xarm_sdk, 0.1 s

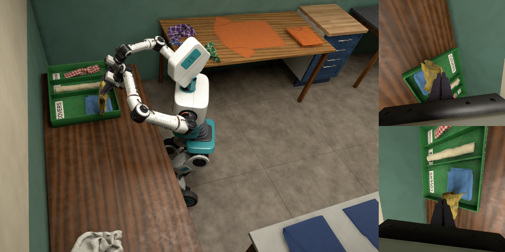R 619 -81 280, 55 21 -81, -80 -16 -58, 3. L 593 44 283, 60 -2 -80, 79 16 59, 3. Base. Camera 145 1422 1606, -6 -67 -74, -99 -5 12
right.set_servo_cartesian([619.5, -81.5, 280.0, -144.2, 4.8, -75.2])
right.set_gripper_position(18)
left.set_servo_cartesian([593.0, 44.3, 283.2, 143.7, 6.6, 96.9])
left.set_gripper_position(17)
base.move(0.0, 0.0, 0.0)

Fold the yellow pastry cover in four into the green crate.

right.set_servo_cartesian([619.5, -81.0, 280.0, -144.2, 4.7, -75.3])
right.set_gripper_position(27)
left.set_servo_cartesian([592.8, 44.9, 283.3, 143.6, 6.5, 96.9])
left.set_gripper_position(0)
base.move(0.0, 0.1, 0.0)
